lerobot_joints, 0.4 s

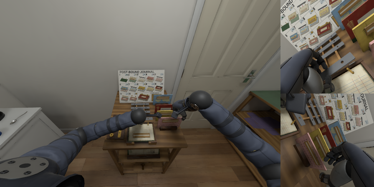R joints 59 27 -55 112 43 -96 16, 525 -82 190, 8 -30 -95, 75 65 -15, 29, tips 15 25 124, 21 69 125, 4 69 125, -13 70 121, -28 71 109. L joints 35 31 -52 119 9 -103 73, 499 147 88, 5 1 -100, -93 -35 -5, 8, tips 18 -30 107, 18 -63 108, 6 -44 66, -10 -41 59, -22 -41 54. Torso joints 759. Base. Camera 131 27 632, 74 25 -63, 32 -95 0
{"right_j1.pos": 58.5, "right_j2.pos": 26.8, "right_j3.pos": -54.7, "right_j4.pos": 111.7, "right_j5.pos": 42.9, "right_j6.pos": -96.3, "right_j7.pos": 16.1, "right_grip.pos": 31, "right_thumb_x.pos": 14.8, "right_thumb_y.pos": 24.9, "right_thumb_z.pos": 124.0, "right_index_x.pos": 20.8, "right_index_y.pos": 69.4, "right_index_z.pos": 125.2, "right_middle_x.pos": 3.7, "right_middle_y.pos": 69.0, "right_middle_z.pos": 125.4, "right_ring_x.pos": -12.9, "right_ring_y.pos": 70.0, "right_ring_z.pos": 121.5, "right_little_x.pos": -27.7, "right_little_y.pos": 71.3, "right_little_z.pos": 109.0, "left_j1.pos": 35.1, "left_j2.pos": 30.9, "left_j3.pos": -52.3, "left_j4.pos": 119.4, "left_j5.pos": 8.7, "left_j6.pos": -103.0, "left_j7.pos": 72.9, "left_grip.pos": 9, "left_thumb_x.pos": 17.8, "left_thumb_y.pos": -30.3, "left_thumb_z.pos": 106.5, "left_index_x.pos": 17.7, "left_index_y.pos": -62.5, "left_index_z.pos": 108.1, "left_middle_x.pos": 6.2, "left_middle_y.pos": -44.4, "left_middle_z.pos": 66.3, "left_ring_x.pos": -10.3, "left_ring_y.pos": -41.2, "left_ring_z.pos": 58.9, "left_little_x.pos": -21.7, "left_little_y.pos": -40.9, "left_little_z.pos": 53.6, "t1.pos": 758.9, "forward.pos": 0.0, "left.pos": 0.0, "turn_left.pos": 0.0}

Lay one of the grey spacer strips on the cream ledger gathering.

{"right_j1.pos": 51.9, "right_j2.pos": 27.6, "right_j3.pos": -46.2, "right_j4.pos": 111.0, "right_j5.pos": 39.0, "right_j6.pos": -91.7, "right_j7.pos": 33.8, "right_grip.pos": 30, "right_thumb_x.pos": 14.9, "right_thumb_y.pos": 24.7, "right_thumb_z.pos": 124.0, "right_index_x.pos": 20.7, "right_index_y.pos": 68.8, "right_index_z.pos": 125.2, "right_middle_x.pos": 3.7, "right_middle_y.pos": 69.0, "right_middle_z.pos": 125.4, "right_ring_x.pos": -12.9, "right_ring_y.pos": 70.0, "right_ring_z.pos": 121.4, "right_little_x.pos": -27.7, "right_little_y.pos": 71.5, "right_little_z.pos": 109.0, "left_j1.pos": 34.8, "left_j2.pos": 30.9, "left_j3.pos": -52.4, "left_j4.pos": 120.0, "left_j5.pos": 8.6, "left_j6.pos": -103.6, "left_j7.pos": 73.0, "left_grip.pos": 5, "left_thumb_x.pos": 17.4, "left_thumb_y.pos": -31.9, "left_thumb_z.pos": 104.7, "left_index_x.pos": 17.9, "left_index_y.pos": -58.6, "left_index_z.pos": 106.2, "left_middle_x.pos": 6.3, "left_middle_y.pos": -44.5, "left_middle_z.pos": 66.3, "left_ring_x.pos": -10.0, "left_ring_y.pos": -41.1, "left_ring_z.pos": 59.4, "left_little_x.pos": -21.3, "left_little_y.pos": -40.9, "left_little_z.pos": 53.6, "t1.pos": 758.9, "forward.pos": 0.0, "left.pos": 0.0, "turn_left.pos": 0.0}
